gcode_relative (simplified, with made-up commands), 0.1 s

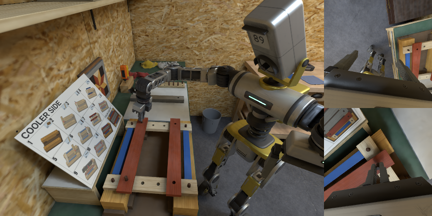R 480 -361 175, 9 -15 -99, -85 -53 0, 10. L 388 264 389, 0 0 -100, 46 -89 -1, 110. Base. Camera 729 268 737, -41 -69 -60, -85 52 -1

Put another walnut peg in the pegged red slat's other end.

T1 G91 G1 X-0.2 Y0.0 Z-3.9 A0.0 B0.0 C0.0 S0.0
